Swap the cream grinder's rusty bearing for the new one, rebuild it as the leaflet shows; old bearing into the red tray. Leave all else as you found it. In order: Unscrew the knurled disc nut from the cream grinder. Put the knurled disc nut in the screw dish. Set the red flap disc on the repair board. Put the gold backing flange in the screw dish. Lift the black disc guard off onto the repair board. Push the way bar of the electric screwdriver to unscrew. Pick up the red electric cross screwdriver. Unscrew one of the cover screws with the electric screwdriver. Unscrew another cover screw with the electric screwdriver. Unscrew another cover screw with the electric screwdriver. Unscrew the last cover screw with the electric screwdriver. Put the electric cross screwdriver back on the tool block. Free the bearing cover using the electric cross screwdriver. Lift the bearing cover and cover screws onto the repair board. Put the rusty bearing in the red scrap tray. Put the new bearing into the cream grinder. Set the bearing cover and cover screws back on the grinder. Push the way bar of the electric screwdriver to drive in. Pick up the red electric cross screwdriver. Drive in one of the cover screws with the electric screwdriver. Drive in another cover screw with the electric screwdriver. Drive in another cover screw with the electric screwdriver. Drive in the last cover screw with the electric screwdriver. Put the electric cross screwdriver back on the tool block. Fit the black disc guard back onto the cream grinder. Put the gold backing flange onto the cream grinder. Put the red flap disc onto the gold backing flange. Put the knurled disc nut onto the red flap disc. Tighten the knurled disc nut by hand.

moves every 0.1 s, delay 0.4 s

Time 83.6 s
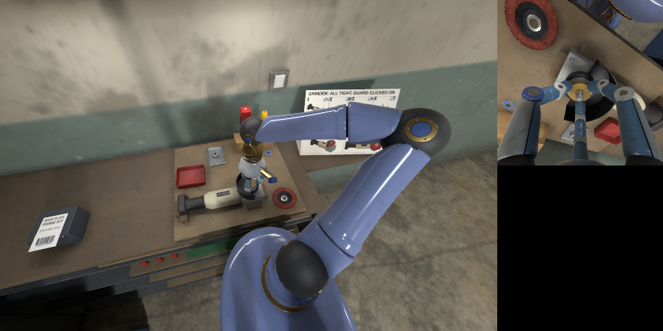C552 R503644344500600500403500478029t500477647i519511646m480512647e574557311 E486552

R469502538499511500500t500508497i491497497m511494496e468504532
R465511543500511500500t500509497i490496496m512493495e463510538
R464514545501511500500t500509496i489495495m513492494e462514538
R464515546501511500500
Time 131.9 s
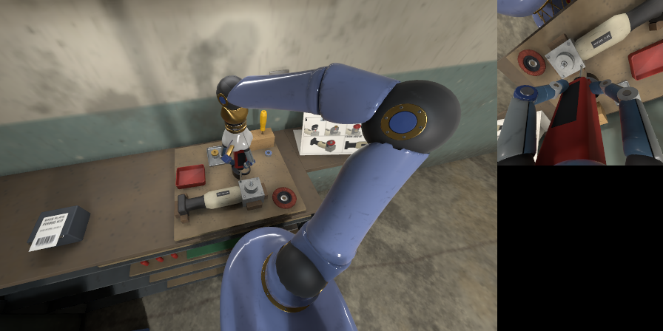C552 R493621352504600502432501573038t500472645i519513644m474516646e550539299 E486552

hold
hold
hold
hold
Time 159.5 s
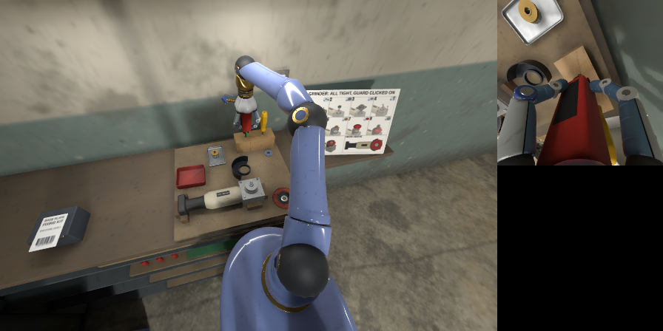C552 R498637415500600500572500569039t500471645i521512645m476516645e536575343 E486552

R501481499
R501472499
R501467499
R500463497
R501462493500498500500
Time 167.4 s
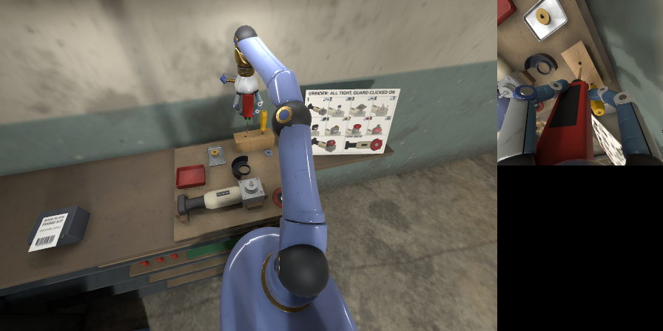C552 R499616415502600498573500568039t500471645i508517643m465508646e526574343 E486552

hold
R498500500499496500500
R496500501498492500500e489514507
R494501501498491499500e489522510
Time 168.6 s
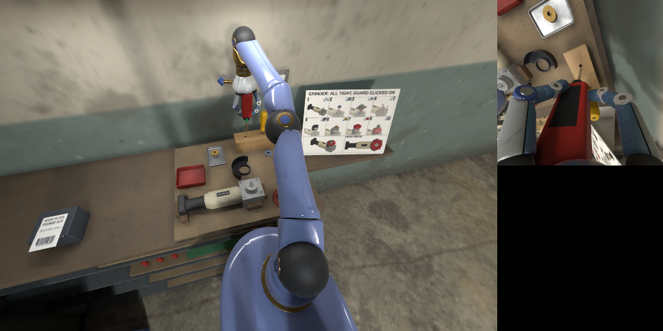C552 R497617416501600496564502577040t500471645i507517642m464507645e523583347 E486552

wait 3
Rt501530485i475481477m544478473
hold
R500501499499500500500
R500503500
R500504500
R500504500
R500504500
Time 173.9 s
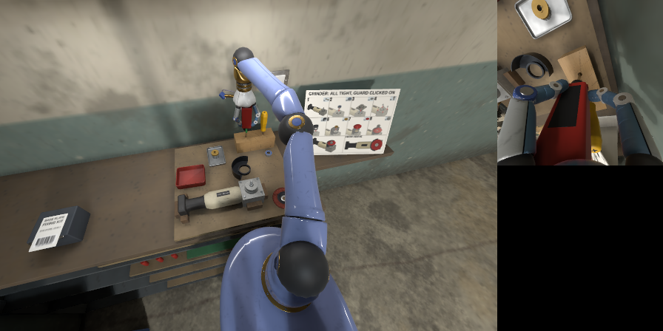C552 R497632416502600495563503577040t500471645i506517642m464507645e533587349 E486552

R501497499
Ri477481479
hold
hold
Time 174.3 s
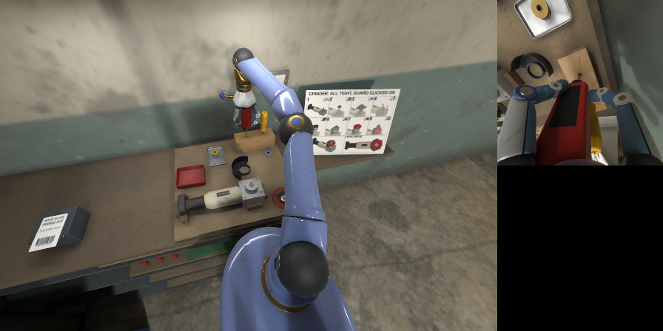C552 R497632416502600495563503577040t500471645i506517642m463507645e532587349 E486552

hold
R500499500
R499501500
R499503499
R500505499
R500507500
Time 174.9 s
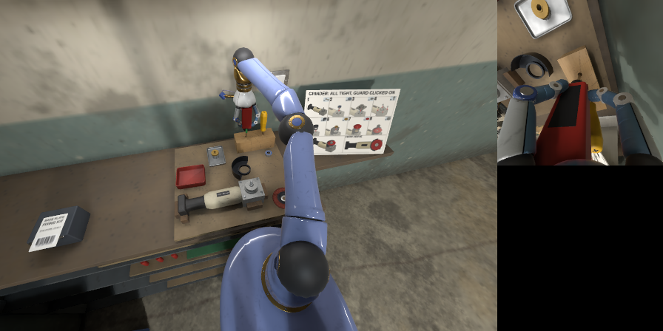C552 R497632416502600495563503577040t500471645i506517642m464507645e532587349 E486552

R500507500e503499499
R500507499e504497499
R500504499e504498499
R501501500e502499499
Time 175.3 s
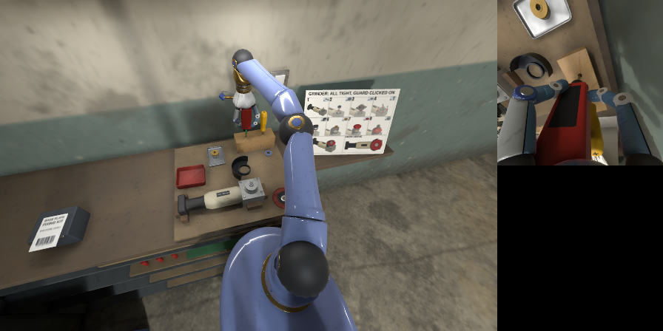C552 R497634416502600495563503577040t500471645i506517642m463506645e533588349 E486552

hold
hold
hold
R500501500t500518493i486489490m527486489
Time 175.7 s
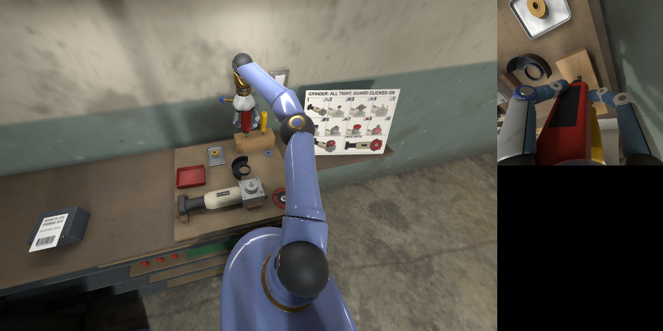C552 R497636416502600495563503577040t500471645i506517642m463507645e533587349 E486552

Rt500502500i498499500m503498500
R500500500t500499500i501500500m500500501
Rt500499500i501500500m499500500
Rt500499499i501501499m499500499
Rt500498499i501501499m499500499
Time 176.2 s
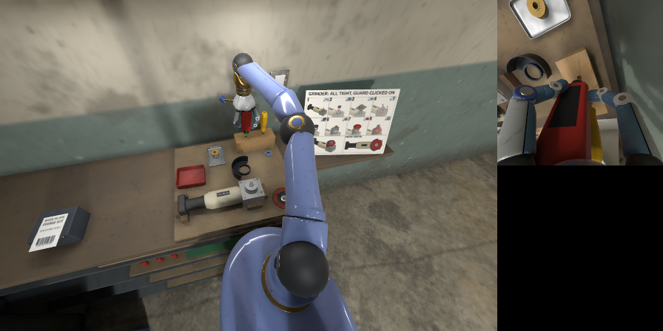C552 R497637417502600495563503577043t500470646i507518643m462507646e533587349 E486552

Rt500491500i514504501m496506500
Rt500483501i528511502m491511500
Rt500487501i528505503m496514501
Rt500495501i517501502m501509501
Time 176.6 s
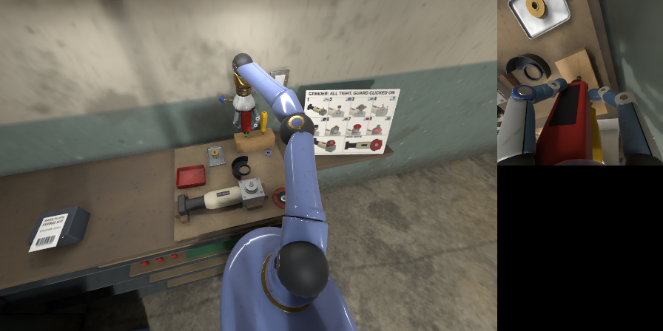C552 R497636417502600495563502577048t500467645i510519643m460509646e533587349 E486552

Rt500501500m505504500
Ri502498501m505500500
Rt500501500m503500500
hold
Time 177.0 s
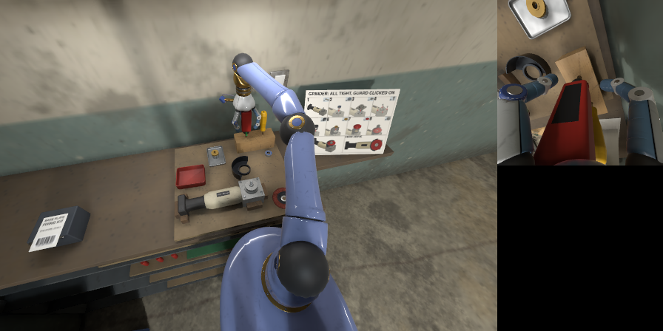C552 R497636417502600495563502577077t500453646i537524646m456522647e533587349 E486552

hold
R500499499
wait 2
R500499500
hold
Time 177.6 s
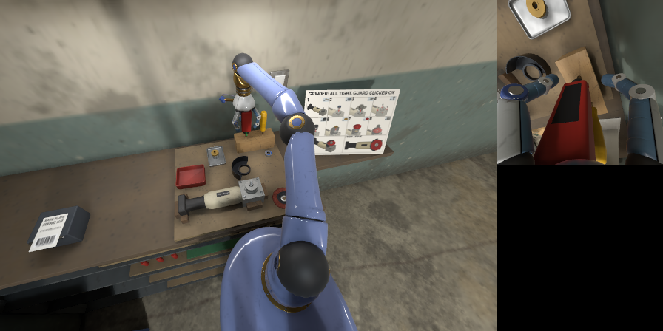C552 R497636416502600495563502577074t500455646i539523647m461522647e533587349 E486552

R501496498501500501500
R503489495504501501500
R500484487506501502500
R489486476505501502500
R483491465503499501500t500501500m501500500
R484498454501497500500
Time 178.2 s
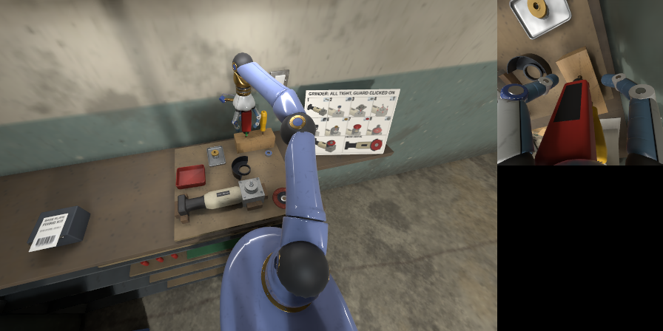C552 R497635416502600497563502577074t500455646i539523647m461522647e537585347 E486552

R493503447499494500500t500501500i498499500m502499500
R505507446498491500500t500505500i492495499m507496499
R513509446498490500500t500501500i499499500m501499500e538493480
R516509445498489500500t500507499i493496498m508495498e537496480
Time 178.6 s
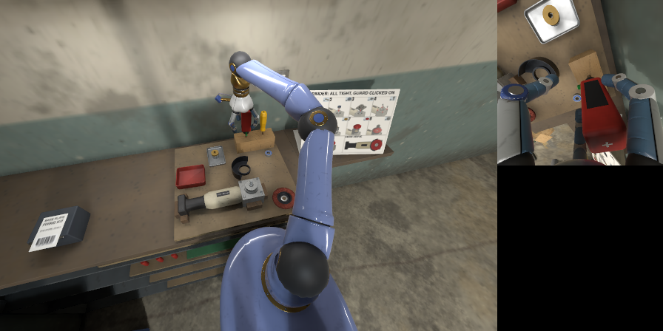C552 R492630405500600504563497578074t500455646i539523647m461523647e548576341 E486552

R516509445497489500500t500501500i501500500m500500501e533497479
R516509446497489500500m499500500e530498479
R515509448497489500500t500499501i501501501m498501501e527499479
R515509449497490499500e524500481
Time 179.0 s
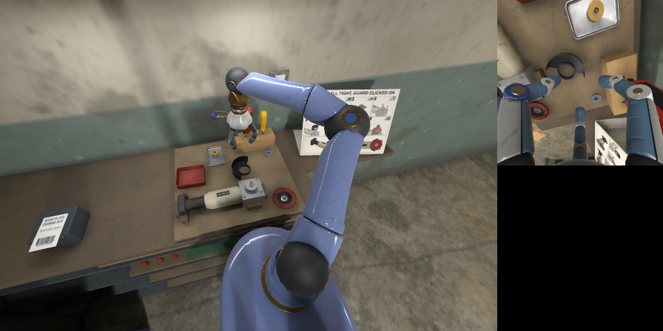C552 R494633381500600504553496585066t500458646i535520647m465520646e564572332 E486552

R513508455498491499500t500502500i498499500m502499500e520501483
R510506465498493500500t500501500i499500500m501500500e516502487
R507504477498495500500e510503492
R503502490
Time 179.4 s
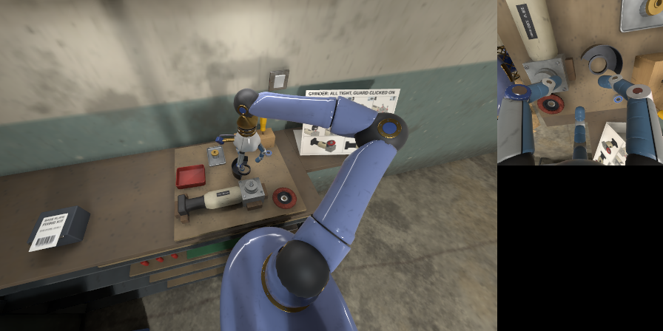C552 R501638356500600502536498593064t500460647i534520647m465520647e576570323 E486552

hold
hold
hold
hold
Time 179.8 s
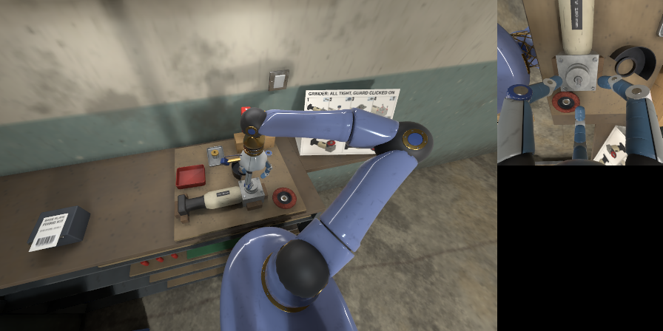C552 R504639345500600501529499596062t500461647i533520647m466520647e581571318 E486552

R498506500
R496512500
R497517500500499500500
R499520500e500508507
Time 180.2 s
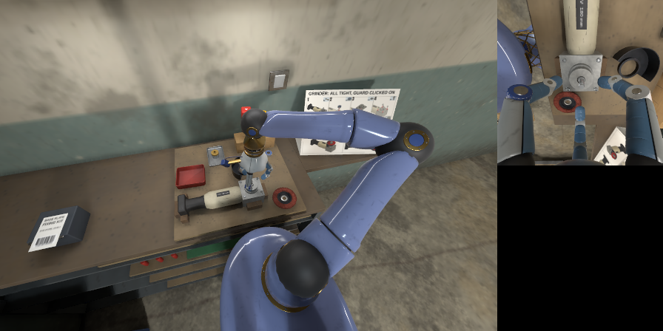C552 R504639345500600501529499596062t500461647i533520647m466520647e581571319 E486552

R500517500
R500512500
R500507499
hold
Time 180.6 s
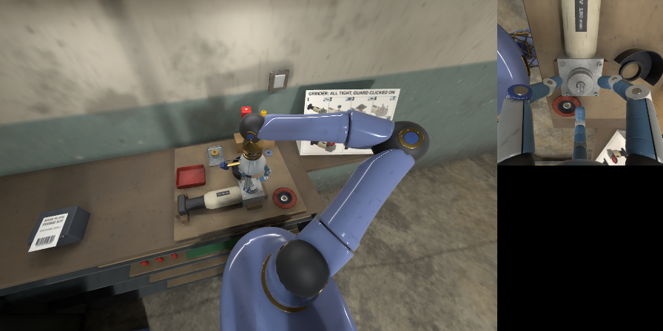C552 R503645345501600500528499596062t500461647i533520647m466520647e580573321 E486552

hold
R500499500t500503500i498498500m502498500
Rt500505500i496497500m504497500
Rt500505500i496497500m504497500
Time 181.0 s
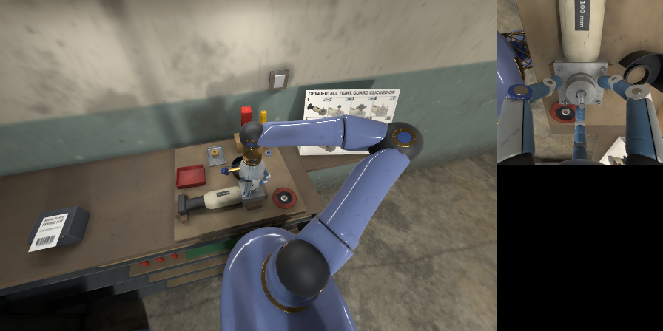C552 R503650345500600501528499596062t500461647i533520647m466520647e580574322 E486552

Rt500505500i496498500m505498500
Rt500505500i496498500m505498500
Rt500505500i496498500m504498500
Rt500505500i496498500m504497500
Rt500505500i496497500m504497500
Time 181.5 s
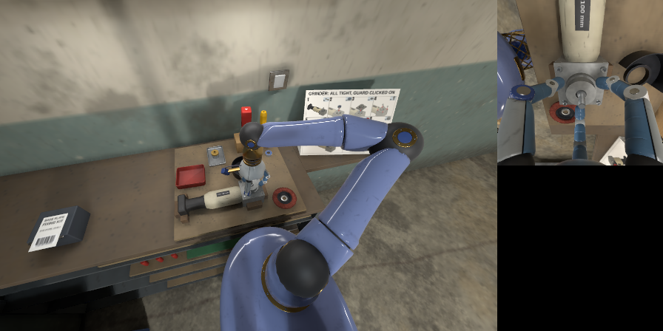C552 R503650345500600501528499596051t500467647i529517647m471517647e580574322 E486552

Rt500505500i500499500m500500499
Rt500503499i497498499m504498499
Rt500506497i491495496m509495496
Rt500510495i485492494m515492494
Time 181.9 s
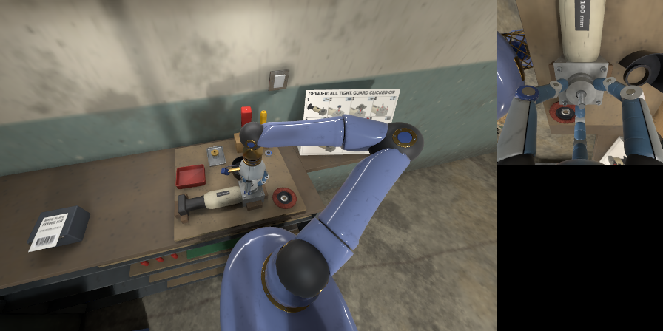C552 R503650345500600501528499596043t500472647i526515647m474515647e580574322 E486552

Rt500511496i485491494m515492494
hold
hold
hold
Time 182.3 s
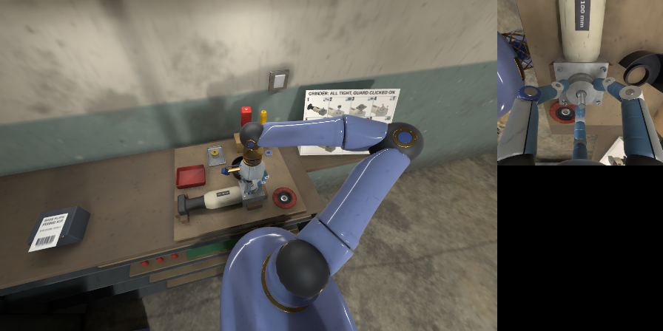C552 R503650345500600501528499596040t500474646i525515646m475514646e580574322 E486552

Ri485492494
hold
R500497500
R500493500
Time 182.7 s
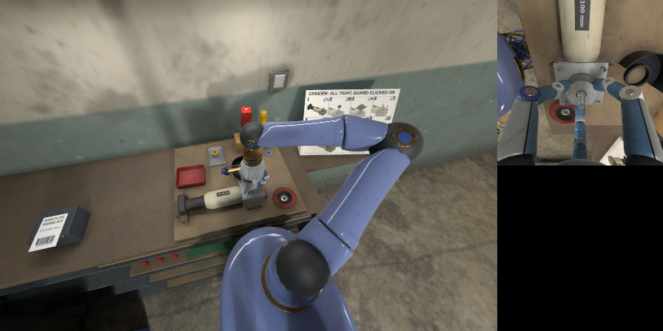C552 R503650345500600501528499596040t500474646i525515646m476514646e580574322 E486552

R500490500
R500489500
R500485500e501498498
R500482500
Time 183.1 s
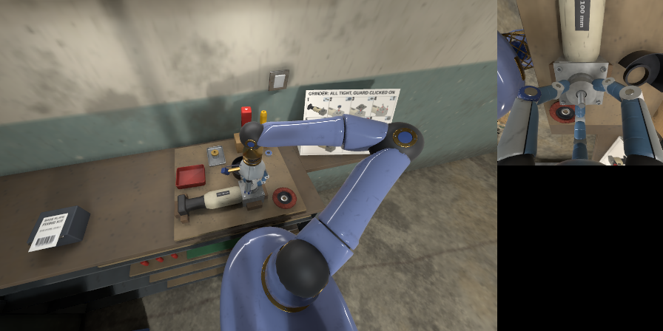C552 R503649345500600500528499596039t500474646i525515646m476514646e580573321 E486552

R500480501t500505499i494496499m506496499
R500479500m504497500
R500483500t500496504i506503506m494503506
R500491500t500497504i505502505m496503505
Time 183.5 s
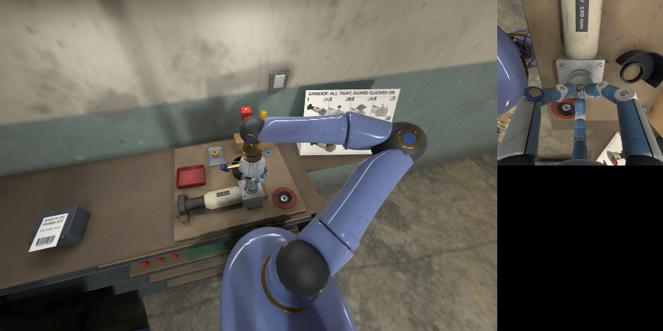C552 R503643345500600501528499596014t500484643i512508641m488507641e580572320 E486552

Rt500499503i503501504m498502504
R500500500t500503501i498499501m502499501
R500500500t500505500i496498500m504498500
Rt500505500i496498500m504497500
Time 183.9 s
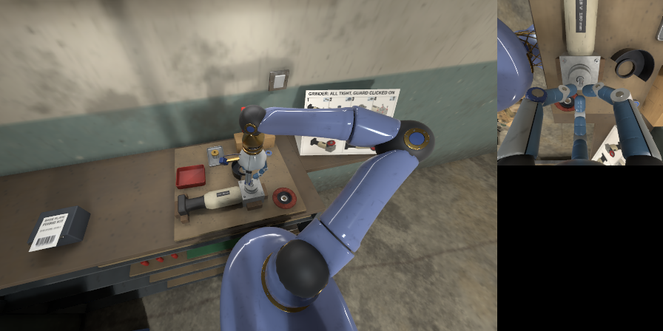C552 R503636345500600501528499596017t500483646i514508646m486508646e580569318 E486552

Rt500505500i496498500m504497500
Rt500505500i496498500m504497500
Rt500505500i496497500m505497500
R500501500t500493500i505503500m494503500
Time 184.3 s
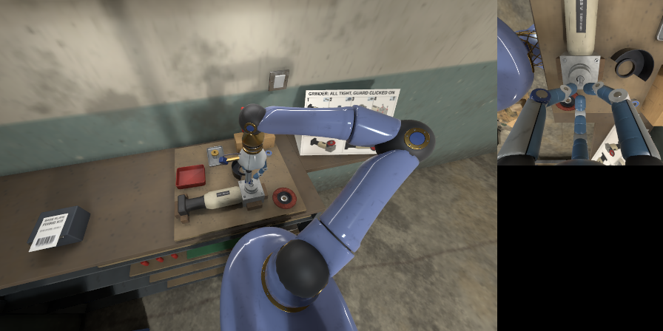C552 R503636345500600501528499596008t500488647i511506647m490506647e580569318 E486552

R500503500t500488500i509505500m490506500
R500504500t500496500i503502500m496502500
R500504500t500495500i504503500m495503500
R500504499i503502500m497502500
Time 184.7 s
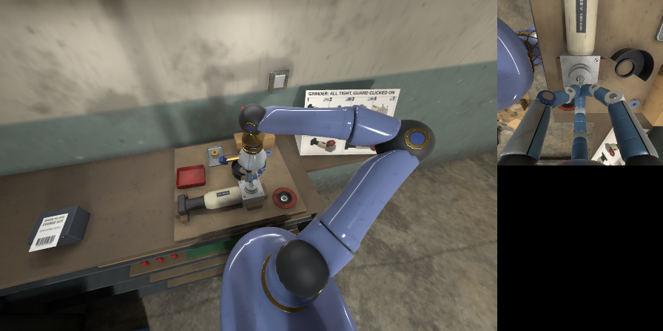C552 R503637345500600501528499596007t500488647i510506647m490505647e580569318 E486552

R501504499t500491500i508505500m492505500
R501505500t500497500i503501500m497502500
R500505500t500494500i506503500m494503500
R500504500t500497500i503501500m497502500
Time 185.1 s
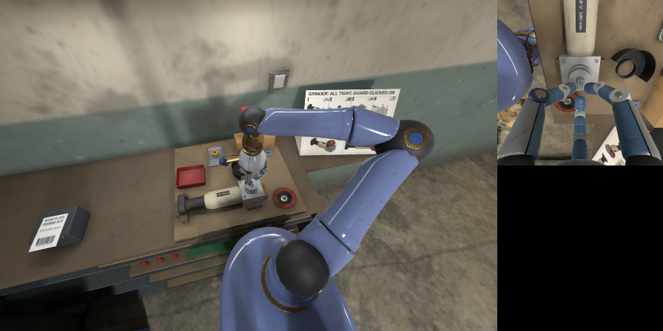C552 R503639345500600501528499596021t500481647i516509646m484509647e579569318 E486552

R500504500t500492500i507504500m493504500
R500504500t500497500i503502500m497502500
R500505500500501500500t500493500i507504500m494504500
R500505500t500497500i503502500m497502500
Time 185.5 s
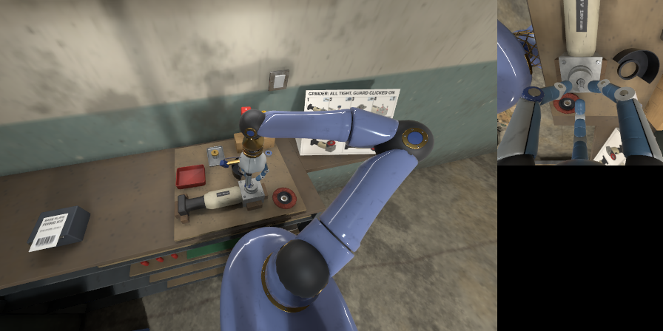C552 R503641345500600501528499596034t500475647i522512647m478513647e580570319 E486552

R500504500t500493500i506504500m494504500e502505503
R500507500t500497500i503502500m497501500
R500511500t500496500i504502500m496502500
R500514500
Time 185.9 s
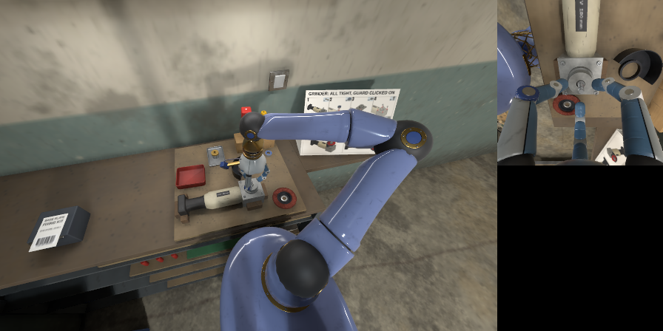C552 R503643345500600500529499596048t500468647i527516647m473516647e580570319 E486552

R501515500
R501511500
R500505500
hold
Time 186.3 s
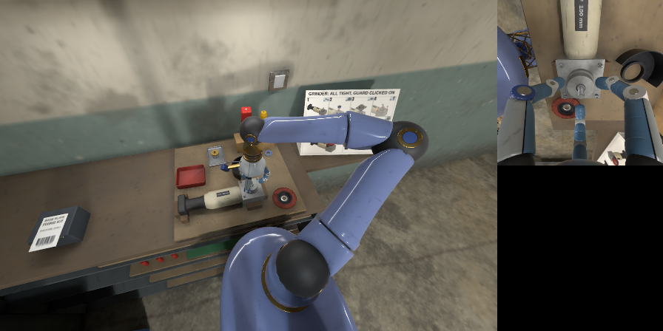C552 R503647345501600500529499596056t500464647i531518647m469518647e580572321 E486552

R500500500
Rt500506500i495497500m505497500
hold
Rt500506500m505497500
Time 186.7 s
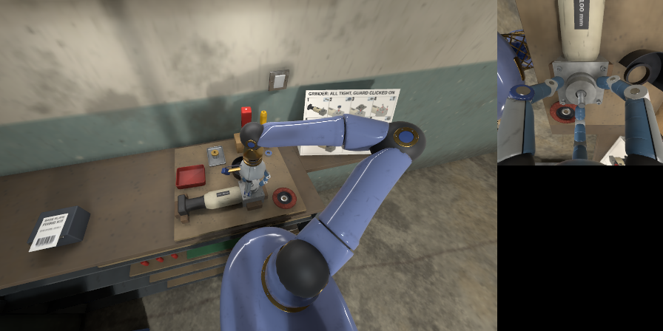C552 R503650345500600501529499596058t500463647i532518647m468518647e580573321 E486552

Rt500506500i495497500m505497500
Rt500506500i495497500m505497500
Rt500506500i499500500m505497500
Rt500504498i496497498m504498498
Rt500510495i487492494m513493494
